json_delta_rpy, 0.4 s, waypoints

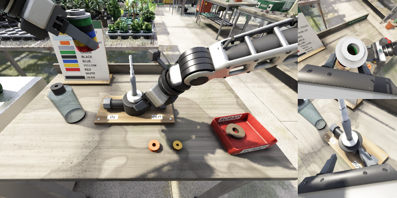R 421 13 104, 35 52 -78, 83 -56 0, 69. L 456 161 282, 50 -49 -71, -70 -71 0, 54. Base. Head 0 43. Camera 123 0 392, 73 0 -69, 0 -100 0

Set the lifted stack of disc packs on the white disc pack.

{"right": {"position": {"x": -29.9, "y": -12.2, "z": -4.8}, "rotation": {"roll": -7.0, "pitch": 5.1, "yaw": 15.1}}, "left": {"position": {"x": 8.8, "y": -71.9, "z": 5.9}, "rotation": {"roll": -0.1, "pitch": -0.1, "yaw": 0.0}, "grip": 0.44}}
